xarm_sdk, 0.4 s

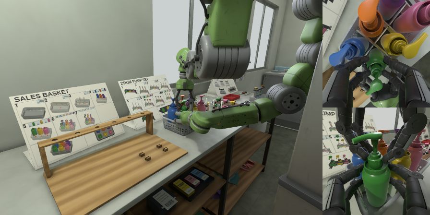R 504 -11 938, 92 -31 -25, -33 -95 -1, 46, tips 19 -31 145, 18 31 146, -18 34 146, -18 -34 146. L 518 -21 989, -1 -1 -100, -60 -80 1, 31, tips 18 24 147, 18 -23 146, -18 -20 145, -18 21 146. Base. Camera -221 522 1276, 84 -45 -31, -48 -88 0
right.set_servo_cartesian([504.5, -11.4, 937.7, -178.8, -75.7, -20.2])
right.set_gripper_position(313)
right.move_thumb(18.8, -31.2, 145.5)
right.move_index(18.4, 31.2, 145.5)
right.move_middle(-18.4, 34.2, 145.8)
right.move_ring(-18.4, -34.4, 145.8)
left.set_servo_cartesian([518.1, -21.3, 988.7, 179.4, 0.0, -36.5])
left.set_gripper_position(210)
left.move_thumb(18.3, 23.7, 146.6)
left.move_index(18.4, -23.5, 146.4)
left.move_middle(-18.4, -20.2, 145.3)
left.move_ring(-18.4, 21.0, 145.9)
base.move(0.0, 0.0, 0.0)

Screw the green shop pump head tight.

right.set_servo_cartesian([502.7, -11.5, 936.5, -179.6, -75.9, -19.3])
right.set_gripper_position(213)
right.move_thumb(17.8, -10.1, 138.5)
right.move_index(19.4, -1.7, 133.6)
right.move_middle(-17.4, -2.7, 132.8)
right.move_ring(-17.4, 2.6, 132.8)
left.set_servo_cartesian([504.0, -13.7, 1037.0, 179.5, -0.1, -36.2])
left.set_gripper_position(211)
left.move_thumb(18.3, 23.0, 146.6)
left.move_index(18.4, -23.1, 146.4)
left.move_middle(-18.4, -22.5, 146.5)
left.move_ring(-18.4, 21.9, 146.1)
